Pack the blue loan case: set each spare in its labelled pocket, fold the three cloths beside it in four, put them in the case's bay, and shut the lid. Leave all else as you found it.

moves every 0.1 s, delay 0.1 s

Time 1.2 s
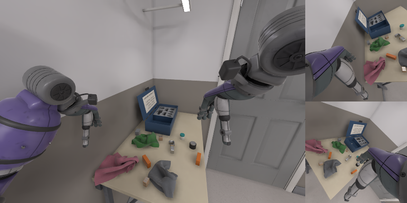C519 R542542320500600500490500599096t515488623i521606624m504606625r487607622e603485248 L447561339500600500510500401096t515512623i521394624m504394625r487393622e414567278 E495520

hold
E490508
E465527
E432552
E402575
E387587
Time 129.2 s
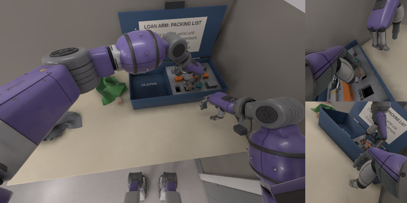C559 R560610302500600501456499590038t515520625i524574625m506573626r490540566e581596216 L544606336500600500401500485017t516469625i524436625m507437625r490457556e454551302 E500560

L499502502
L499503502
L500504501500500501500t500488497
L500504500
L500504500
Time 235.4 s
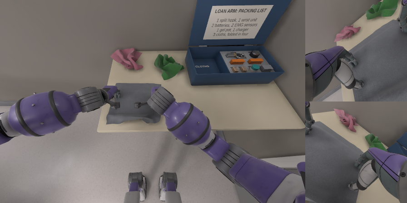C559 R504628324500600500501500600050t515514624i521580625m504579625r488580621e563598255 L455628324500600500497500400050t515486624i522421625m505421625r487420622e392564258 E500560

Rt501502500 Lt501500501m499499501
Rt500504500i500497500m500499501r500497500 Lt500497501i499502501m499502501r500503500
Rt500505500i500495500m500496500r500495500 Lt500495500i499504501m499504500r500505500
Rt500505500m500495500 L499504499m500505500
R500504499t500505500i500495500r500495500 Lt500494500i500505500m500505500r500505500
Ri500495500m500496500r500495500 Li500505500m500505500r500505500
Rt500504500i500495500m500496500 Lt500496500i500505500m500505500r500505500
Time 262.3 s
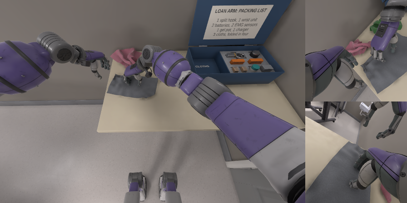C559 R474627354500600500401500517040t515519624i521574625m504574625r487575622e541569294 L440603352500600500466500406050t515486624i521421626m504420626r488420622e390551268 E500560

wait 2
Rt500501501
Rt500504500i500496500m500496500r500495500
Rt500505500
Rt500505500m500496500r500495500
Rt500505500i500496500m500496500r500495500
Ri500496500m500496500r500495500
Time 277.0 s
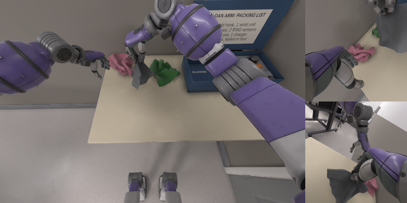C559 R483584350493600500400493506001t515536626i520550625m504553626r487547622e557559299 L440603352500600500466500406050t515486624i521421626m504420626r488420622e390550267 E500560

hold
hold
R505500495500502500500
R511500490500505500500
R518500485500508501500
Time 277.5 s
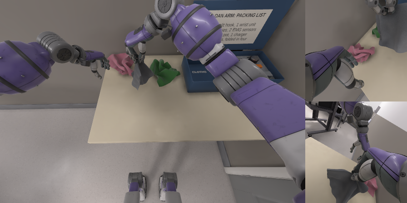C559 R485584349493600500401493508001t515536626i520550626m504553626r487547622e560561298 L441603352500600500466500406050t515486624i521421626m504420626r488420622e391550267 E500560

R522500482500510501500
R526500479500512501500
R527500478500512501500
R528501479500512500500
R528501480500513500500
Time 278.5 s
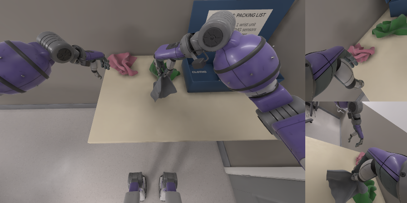C559 R512584330492600505414491550001t514536626i520550626m504553626r487547622e592571276 L440603352500600500466500406050t515486624i521421626m504420626r488420622e390550267 E500560

R529501491500512501500
R529501494500513500500
R529500496500514500500
R528500497501515500500
R529501497501515500500
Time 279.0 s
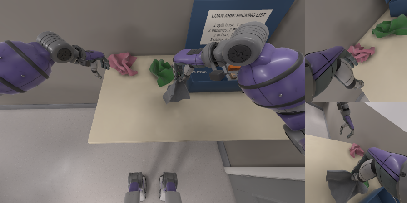C559 R528584327492599507429489569001t514536626i520550625m504553626r487547622e604569264 L440603352500600500466500406050t515486624i521421626m504420626r488420622e390550267 E500560

R529502497500514500500
R529502497500515501500
R529502497501515500500
R529502498501515500500
R529502498501515500500
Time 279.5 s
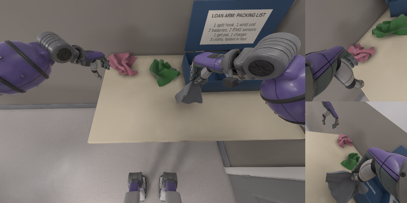C559 R544585325494599511451488586001t514536626i520550625m504553626r487547622e613565252 L440603352500600500466500406050t515486624i521421626m504420626r488420622e390550267 E500560

R529503498500515500500
R530503499500515500500
R530503500501515500500
R530504501501514500500
R529505503500513500500
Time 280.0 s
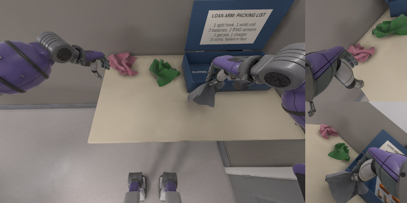C559 R560587325497599513476486596001t514536626i520550625m504553626r487547622e619560242 L440603352500600500466500406050t515486624i521421626m504420626r488420622e390550267 E500560

R528506508500512500500
R525506511500510500500
R520505510500507500500
R514504507500506500500
R508502504
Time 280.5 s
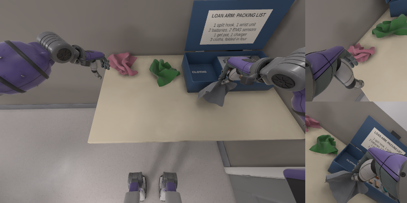C559 R573589329498599514494486599001t514536626i520550625m504553626r487547622e620559239 L440603352500600500467500406050t515486624i521421626m504420626r488420622e390550267 E500560

R502501501500501499500
R500500500
hold
hold
hold
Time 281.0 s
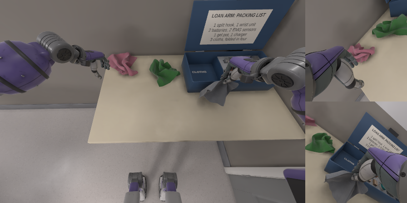C559 R574590330499599514496486599001t514536626i520550625m504553626r487547622e620559239 L440603352500600500466500406050t515486624i521421626m504420626r488420622e390550267 E500560

hold
hold
hold
hold
hold
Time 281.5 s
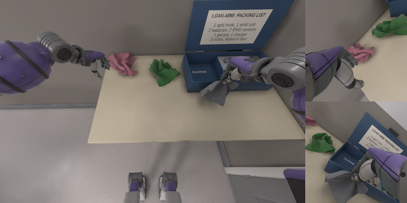C559 R574590330500599514496486599001t514536626i520550625m504553626r487547622e620559239 L440603352500600500466500406050t515486624i521421626m504420626r488420622e390550267 E500560

hold
hold
hold
hold
hold
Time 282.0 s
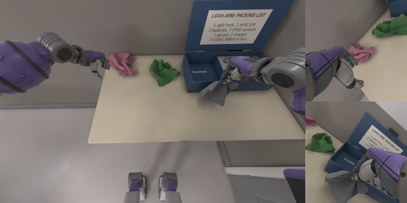C559 R574590330500599514496486599001t514536626i520550625m504553626r487547622e620559239 L440603352500600500466500406050t515486624i521421626m504420626r488420622e390550267 E500560

R500500504
R500501508499500500500
R500501513498500500500
R501502516498500500500
R501503517498500500500
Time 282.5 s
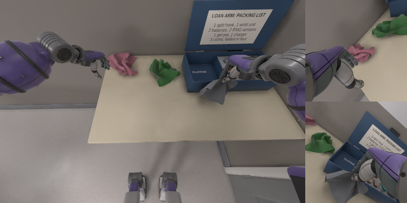C559 R574590334499599512496488599001t513536626i520550625m504553626r487547622e617562244 L440603352500600500467500406050t515486624i521421626m504420626r488420622e390550267 E500560

R501505518497500500500
R500505519497500500500
R500506518498500500500
R500506517498500500500
R500507516
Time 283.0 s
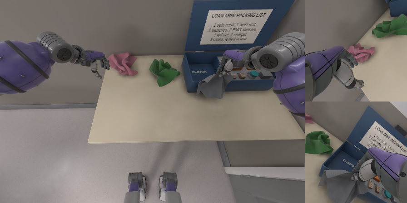C559 R574593343499600507495493600001t513536626i520550625m504553626r487547622e612566254 L440603352500600500467500406050t515486624i521421626m504420626r488420622e390550267 E500560

R500509516499500500500
R500511515498500500500
R500512515
R500513515499500499500
R500513515499501499500
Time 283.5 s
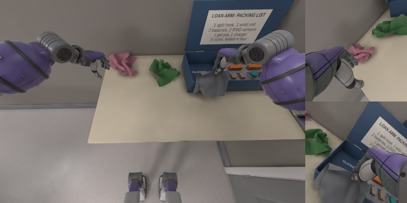C559 R574599352499600504495496600001t513536626i520550625m504553626r487547622e607569260 L440603352500600500466500406050t515486624i521421626m504420626r488420622e390550267 E500560

R500513514498501500500
R500514514498500500500
R500514514
R500513514499500500500
R500513514
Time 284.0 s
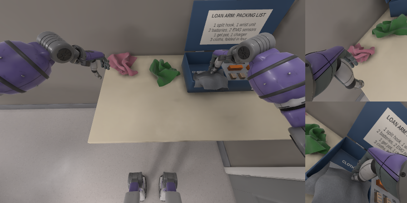C559 R574606359500600500496500600001t513536626i520550625m504553626r487547622e601571266 L440603352500600500467500406050t515486624i521421626m504420626r488420622e390550267 E500560

R500513514
R500513514
R500511513
R499511512
R500509510
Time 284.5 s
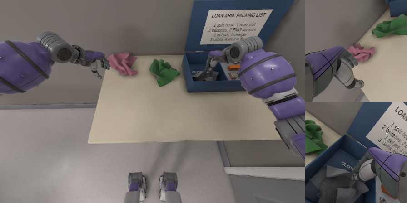C559 R574612366500600500496500600001t513536626i520550625m504553626r487547622e596572271 L440603352500600500467500406050t515486624i521421626m504420626r488420622e390550267 E500560

R499506507
R500503503
hold
hold
hold
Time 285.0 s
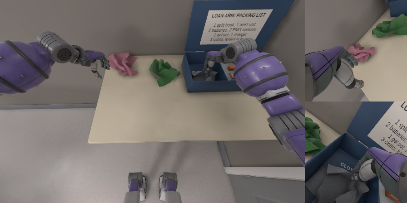C559 R574615369500600500496500600001t513536626i520550625m504553626r487547622e594572273 L440603352500600500466500406050t515486624i521421626m504420626r488420622e390550267 E500560

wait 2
R500501502
R500502503
R500502504
R501503505501500500500
R501503505
R500503505501500500500
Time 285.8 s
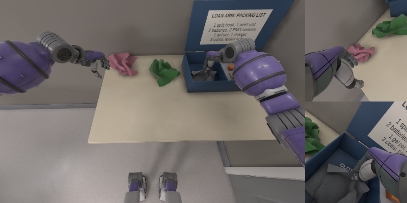C559 R574616371500600501496499600001t513536626i520550625m504553626r487547622e593572274 L440603352500600500466500406050t515486624i521421626m504420626r488420622e390550267 E500560

R500503505
R500503505
R501503505501500500500
R501504504
R501504504
